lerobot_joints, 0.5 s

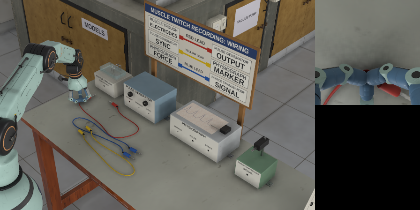R joints -32 67 53 -9 50 43, 568 361 8, 9 0 -100, 99 -10 9, 0, tips 0 -9 132, 6 3 133, -5 2 133. Torso joints 289. Base. Camera -457 -1175 1308, 57 57 -59, 71 -71 1
{"j1.pos": -32.3, "j2.pos": 67.1, "j3.pos": 52.5, "j4.pos": -8.8, "j5.pos": 50.4, "j6.pos": 43.2, "grip.pos": 0, "thumb_x.pos": 0.0, "thumb_y.pos": -8.8, "thumb_z.pos": 132.1, "index_x.pos": 6.3, "index_y.pos": 2.5, "index_z.pos": 133.0, "middle_x.pos": -5.3, "middle_y.pos": 2.0, "middle_z.pos": 133.5, "t1.pos": 288.7, "forward.pos": 0.0, "left.pos": 0.0, "turn_left.pos": 0.0}

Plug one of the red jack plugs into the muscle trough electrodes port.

{"j1.pos": -32.6, "j2.pos": 61.8, "j3.pos": 54.8, "j4.pos": -8.5, "j5.pos": 53.6, "j6.pos": 42.9, "grip.pos": 0, "thumb_x.pos": 0.0, "thumb_y.pos": -4.4, "thumb_z.pos": 129.5, "index_x.pos": -2.3, "index_y.pos": -1.3, "index_z.pos": 127.6, "middle_x.pos": 3.2, "middle_y.pos": -1.7, "middle_z.pos": 127.1, "t1.pos": 288.7, "forward.pos": 0.2, "left.pos": 0.0, "turn_left.pos": 0.0}
